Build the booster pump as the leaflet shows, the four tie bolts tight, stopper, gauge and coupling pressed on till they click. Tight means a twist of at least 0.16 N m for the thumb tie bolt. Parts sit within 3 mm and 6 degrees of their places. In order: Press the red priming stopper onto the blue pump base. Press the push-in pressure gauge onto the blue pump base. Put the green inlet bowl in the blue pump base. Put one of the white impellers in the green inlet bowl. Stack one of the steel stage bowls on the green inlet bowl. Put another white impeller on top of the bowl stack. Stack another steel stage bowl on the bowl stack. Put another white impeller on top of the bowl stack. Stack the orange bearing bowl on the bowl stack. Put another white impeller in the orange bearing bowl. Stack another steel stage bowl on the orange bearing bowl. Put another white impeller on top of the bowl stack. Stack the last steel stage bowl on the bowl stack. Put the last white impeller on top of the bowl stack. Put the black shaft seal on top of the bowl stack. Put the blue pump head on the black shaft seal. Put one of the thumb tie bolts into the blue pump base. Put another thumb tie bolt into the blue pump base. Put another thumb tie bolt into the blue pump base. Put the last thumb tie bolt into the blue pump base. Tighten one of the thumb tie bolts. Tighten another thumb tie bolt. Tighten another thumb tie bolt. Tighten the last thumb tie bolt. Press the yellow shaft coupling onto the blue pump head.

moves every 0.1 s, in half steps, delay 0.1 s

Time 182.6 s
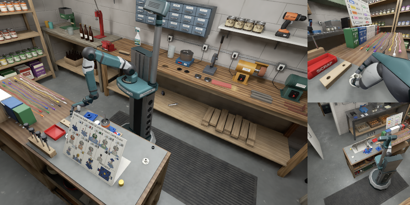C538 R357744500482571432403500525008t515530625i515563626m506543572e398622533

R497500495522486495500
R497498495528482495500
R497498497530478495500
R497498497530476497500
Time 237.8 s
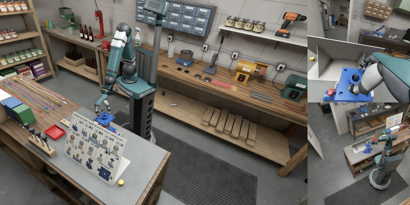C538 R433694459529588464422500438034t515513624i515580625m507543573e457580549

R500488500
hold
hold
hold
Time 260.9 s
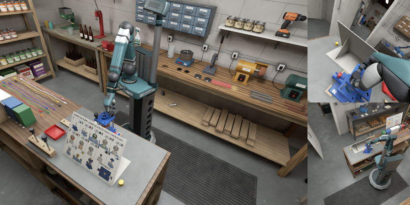C538 R446692462515599495458502409013t515527624i515565625m506545562e460579553

hold
R500502500
hold
hold
hold
R500502500
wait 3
Rt500510498i501491497
R500504500t500505499i501495499
R500506500t500499500i500501500
R500508500t500498500i500502500
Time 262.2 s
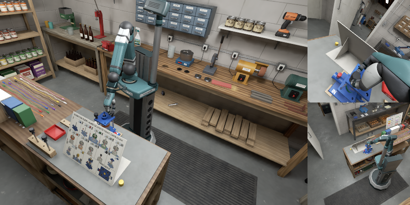C538 R446692462515599495458502409013t515527624i515565625m506545562e460579553

Rt500496500i500504500
Rt500492500i500510500m500499503
Ri500508500m500499506
Rt501497500
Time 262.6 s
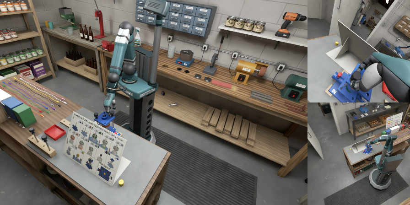C538 R446693462515599496458502409020t514522624i516570626m506544563e460579553

Ri500501500m500500506
R500492500m500500506
R500480500m500500505
R500472502
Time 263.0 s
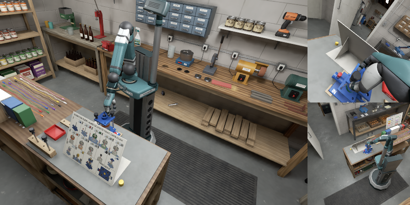C538 R446692461515599496458502409025t515519624i515575626m506544571e460579553

R500472502
R500482500m500500501
R500492500
hold
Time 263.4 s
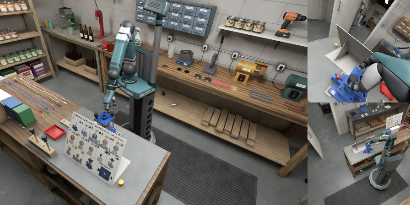C538 R446686462515599495458502409025t515519624i515575626m506544574e461579558

hold
R498500500
R489488495500502500500
R471476491500506500500
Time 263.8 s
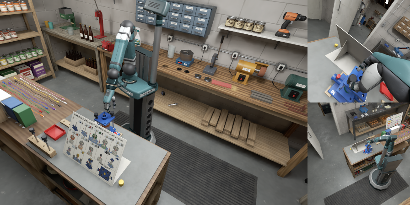C538 R446685462515599496458502409025t515519624i515575626m506543574e461579558

R442474486498514500500
R415478479498520500500
R400480473500522500500
R394480472500522500500
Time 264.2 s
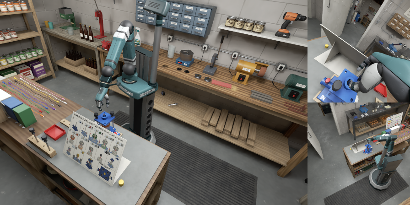C538 R433680458515599493448502414025t515519624i515575626m506544574e460579557

R391480475500522500500
R391482475498520501500
R391484475498518501500
R389488475500518502500
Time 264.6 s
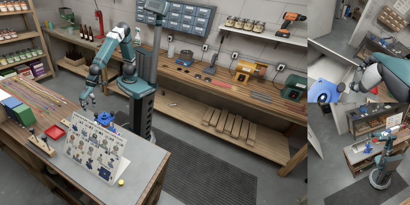C538 R411675451514599491436502423025t515519624i515575626m506544574e455580550

R389494475500516502500
R389500475498516501500
R391508475498516501500
R391514475498514501500
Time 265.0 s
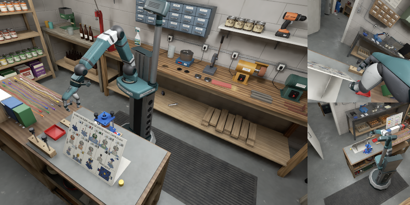C538 R389674445513598489427502431025t515519624i515575626m506544574e446584541

R391520475498514501500
R393524474498512501500
R395530474498512501500
R397536475498512501500
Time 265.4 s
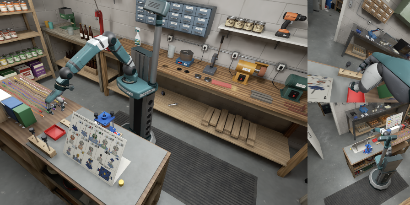C538 R367678439512598487421501439025t515519624i515575626m506544574e434592531

R397540476498510501500
R397540475500510502500
R397540475498510501500
R399542475498510501500
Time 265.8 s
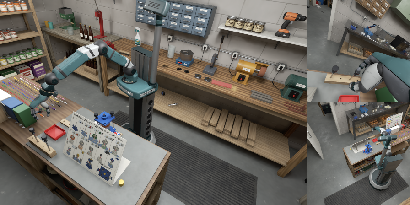C538 R346685433511598486417501445025t515519624i515575626m506544574e421606522

R411550478498508501500
R428558482498506501500
R457560489
R483552496
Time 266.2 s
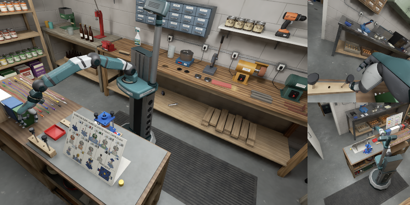C538 R329695428510598485414501450025t515519624i515575626m506544574e409625515

R496530499
hold
R500504502
hold
